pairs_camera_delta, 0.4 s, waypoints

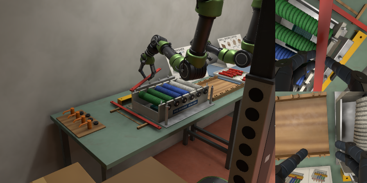R 446 -137 1762, 0 92 39, -76 26 -60, 53, tips 0 -35 145, 12 35 147, -12 35 147. L 60 -89 1555, 0 93 38, -91 -16 39, 12, tips 0 14 144, 12 -16 146, -12 -16 146. Base. Camera 719, 0 -92 -39

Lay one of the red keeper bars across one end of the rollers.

R: position x=+0 y=+0 z=+0 grip=+1 thumb thumb_x=+0 thumb_y=+0 thumb_z=+0 | L: position x=+84 y=-16 z=+103 rotation rx=+0.3 ry=+21.9 rz=+8.6 grip=-12 thumb thumb_x=+0 thumb_y=-25 thumb_z=-13 index index_x=+0 index_y=+25 index_z=-12 middle middle_x=+0 middle_y=+25 middle_z=-12 | base forward=+0 left=+0 turn_left=+0.0
